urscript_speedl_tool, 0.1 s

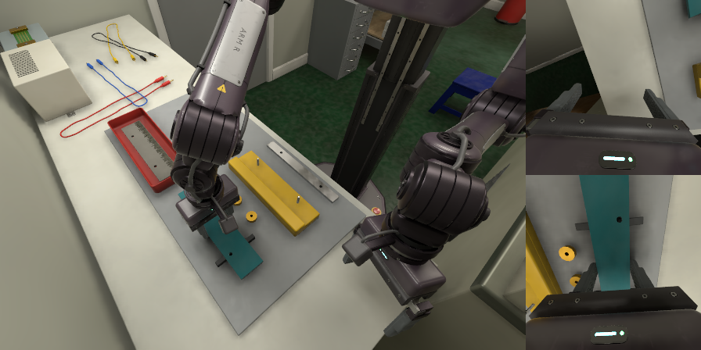R -108 521 253, 0 100 0, -77 0 -64, 56. L 169 444 98, -12 96 -25, -28 21 94, 110. Base. Camera 554, -1 80 60, 100 1 0

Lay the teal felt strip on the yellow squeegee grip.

speedl(in_tool([0.000, -0.004, -0.025, 0.00, 0.00, 0.00]), a=5) # right
rq_move(129) # right
speedl(in_tool([0.000, 0.000, 0.000, 0.00, 0.00, 0.00]), a=5) # left
rq_move(0) # left
set_base([0.000, 0.000, 0.00])
